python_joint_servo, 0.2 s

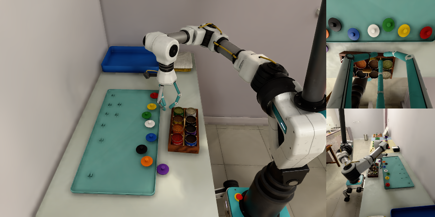R joints 112 64 -84 113 -81 102 -10, 488 -251 101, -2 0 -100, -51 -86 1, 22, tips 0 -18 199, 15 8 198, -15 8 198. Torso joints 168. Base. Camera 482 488 753, 2 -74 -67, -100 -3 0
arm.servo_j([1.958, 1.114, -1.460, 1.966, -1.421, 1.776, -0.170])
arm.gripper.move(0.022)
arm.move_thumb(0.000, -0.018, 0.199)
arm.move_index(0.015, 0.008, 0.198)
arm.move_middle(-0.015, 0.008, 0.198)
torso.move(0.168)
base.move(0.000, 0.000, 0.000)

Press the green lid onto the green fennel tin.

arm.servo_j([1.935, 1.052, -1.479, 1.752, -1.489, 1.750, -0.331])
arm.gripper.move(0.026)
arm.move_thumb(0.000, -0.020, 0.199)
arm.move_index(0.017, 0.010, 0.200)
arm.move_middle(-0.018, 0.010, 0.200)
torso.move(0.169)
